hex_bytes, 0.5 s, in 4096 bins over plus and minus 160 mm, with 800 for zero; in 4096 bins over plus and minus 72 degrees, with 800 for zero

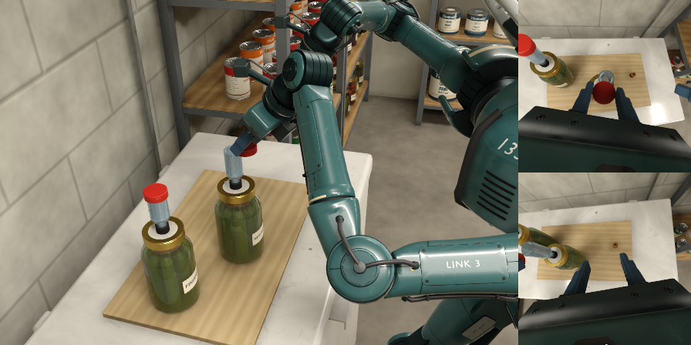R 16 509 1004, -57 82 7, 12 1 99, 54. L -49 503 827, -50 78 36, 58 0 81, 40. Base. Camera 797, -3 57 82, 100 5 0

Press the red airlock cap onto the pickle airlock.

80080080080080080082181381E80C800800800FF5800800800
